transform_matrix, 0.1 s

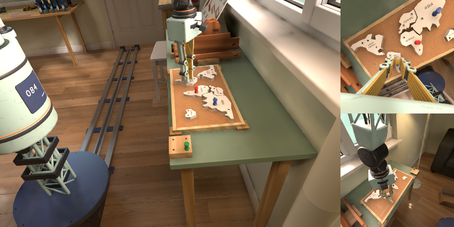R 712 137 58, 0 0 -100, -59 -81 0, 23. Camera 660 -680 504, -4 78 -62, 99 -3 -10
matrix: 0.806 -0.592 -0.001 0.712 -0.592 -0.806 -0.001 0.137 0.000 0.001 -1.000 0.058; gripper: 0.023

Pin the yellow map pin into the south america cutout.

matrix: 0.805 -0.593 -0.001 0.712 -0.593 -0.805 0.000 0.137 -0.001 0.001 -1.000 0.058; gripper: 0.028
